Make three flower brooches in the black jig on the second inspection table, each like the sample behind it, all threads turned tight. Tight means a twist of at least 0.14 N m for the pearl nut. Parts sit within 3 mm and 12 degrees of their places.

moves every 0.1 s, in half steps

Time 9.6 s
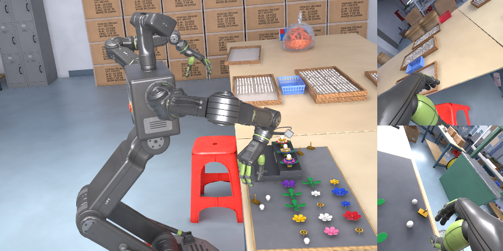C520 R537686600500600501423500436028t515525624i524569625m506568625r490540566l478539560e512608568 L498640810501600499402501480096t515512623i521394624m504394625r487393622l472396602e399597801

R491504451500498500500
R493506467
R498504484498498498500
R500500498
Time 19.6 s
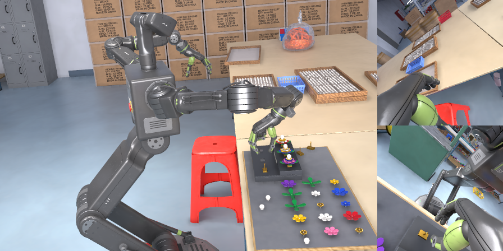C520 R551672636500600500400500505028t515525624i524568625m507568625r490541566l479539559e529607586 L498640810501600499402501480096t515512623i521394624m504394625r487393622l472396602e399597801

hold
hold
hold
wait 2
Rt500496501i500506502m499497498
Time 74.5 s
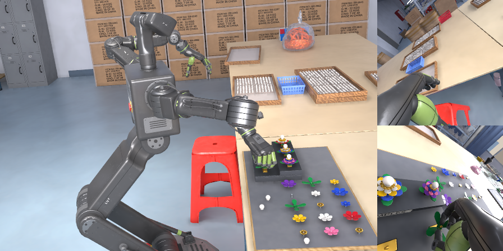C520 R551692635500600500567500426004t518532608i518558609m506543569r491541561l479540555e528618583 L498640810501600499402501480096t515512623i521394624m504394625r487393622l472396602e398597801

R500512500
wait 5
R500500498
hold
hold
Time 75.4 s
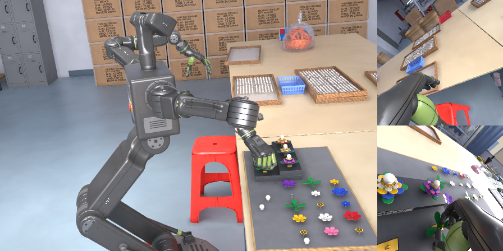C520 R551693635500600500567500426004t518532608i518558609m506543569r491541561l479540555e528618583 L498640810501600499402501480096t515512623i521394624m504394625r487393622l472396602e398597801

Rt500503498i501496499
Rt500499500i500501499m500500502r499500502l500500502
Rt500496499i499507499m500500505l500498503
Rt500495500i499509499m500500505
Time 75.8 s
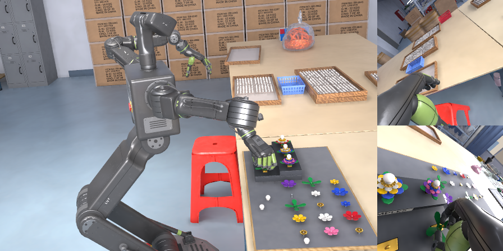C520 R551693635500600500567500426009t518529607i518562608m506543572r490541563l479539557e528618583 L498640810501600499402501480096t515512623i521394624m504394625r487393622l472396602e398597801

Rt500495500i499509500m500500502r500500502l500499503
Rt499498499i499504500m500500502r500500502
Rr500500502
hold
Rr500499501
Ri500499500
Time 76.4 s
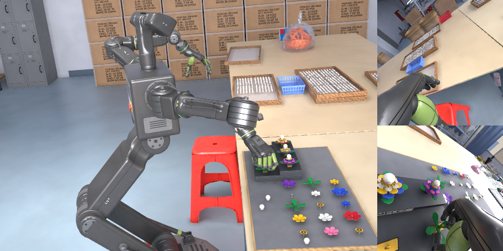C520 R551693635500600500567500426014t517526606i517568608m506543575r490540566l479539560e528618583 L498640810501600499402501480096t515512623i521394624m504394625r487393622l472396602e398597801

hold
hold
R500488498
R500478498
R500472500
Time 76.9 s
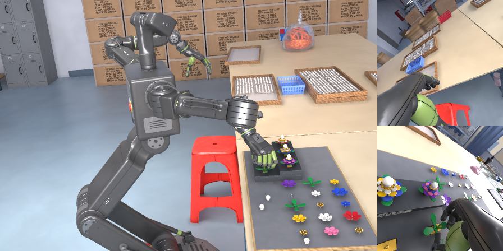C520 R551690635500600500567500426014t517526606i517568608m506543575r490540566l479539560e528617583 L498640810501600499402501480096t515512623i521394624m504394625r487393622l472396602e398597801

R501468496
R506472473500502500500
R510482446
R515494423
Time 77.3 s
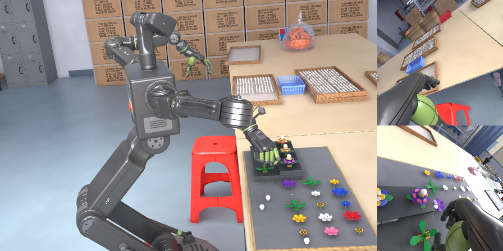C520 R553685628500600500567500426014t517526606i517567608m506543575r490540566l479539560e523615577 L498640810501600499402501480096t515512623i521394624m504394625r487393622l472396602e399597801

R517500409
R518502404
R518504404
R518508406
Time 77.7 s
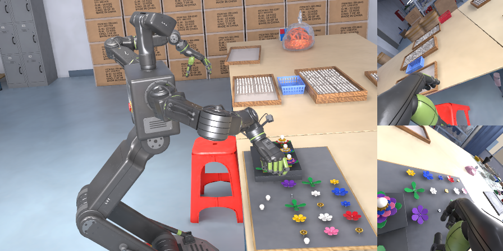C520 R557686607500600500567500426014t517526606i517567608m506543575r490540566l479539560e505617563 L498639810501600499402501480096t515512623i521394624m504394625r487393622l472396602e398597801

R519510408500502500500
R518514406
R519518408
R519520410
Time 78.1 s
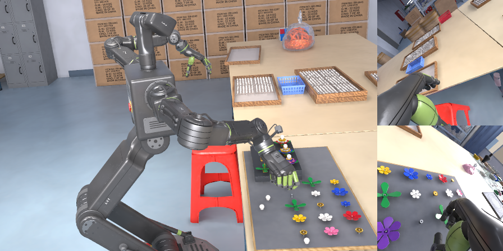C520 R561690587500600500566501425014t517526606i517567608m506543575r490540566l479539560e491619556 L498639810501600499402501480096t515512623i521394624m504394625r487393622l472396602e398597801

R518520416
R514518431
R509514450
R504506475
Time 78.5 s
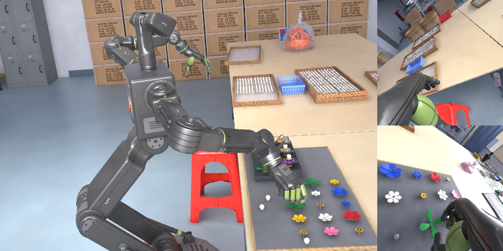C520 R563694573500600500566500425014t517526606i517567608m506543575r490540566l479539560e484620554 L498639810501600499402501480096t515512623i521394624m504394625r487393622l472396602e398597801

R503500493
hold
hold
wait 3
R503500504
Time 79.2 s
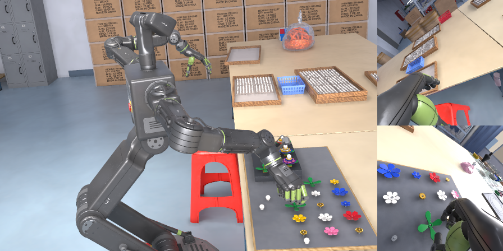C520 R564694573500600500566500425014t517526606i517567608m506543575r490540566l479539560e484620554 L498639810501600499402501480096t515512623i521394624m504394625r487393622l472396602e398597801

hold
hold
hold
R506508501
